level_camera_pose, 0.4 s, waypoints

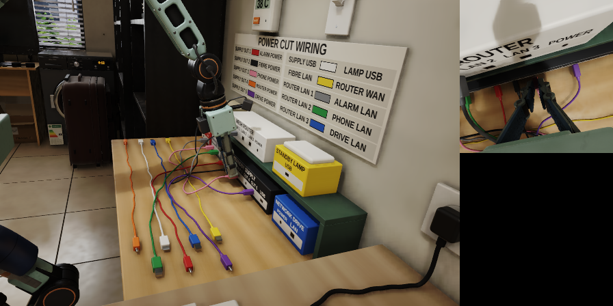R 30 344 771, 29 95 11, 35 0 -94, 11. Camera 1129, 3 36 93, 100 -8 0
R507586443529595511535500406011

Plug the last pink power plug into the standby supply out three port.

R510586443531594512535500406000
